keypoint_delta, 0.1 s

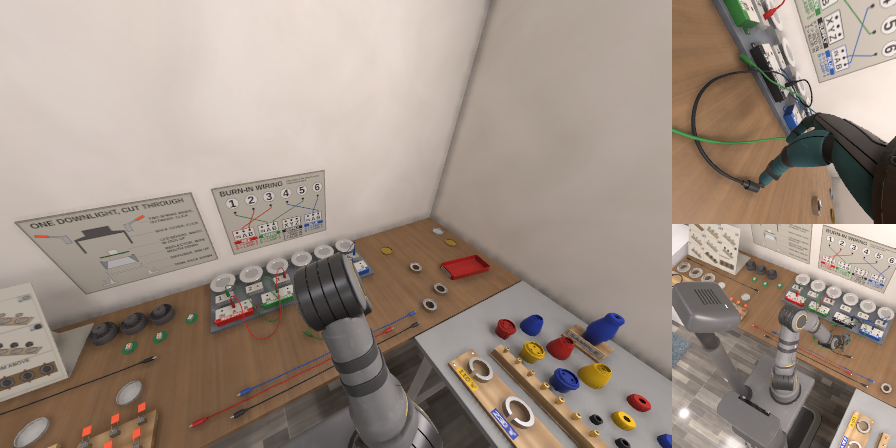R 71 690 496, 32 93 19, -34 -7 94, 29, tips 14 10 106, 13 68 93, 5 36 63. Base. Camera 757, 0 57 82, 100 0 0

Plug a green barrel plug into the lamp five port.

R491493490456514484466509496t499494490i501490499m500500500 B500500500
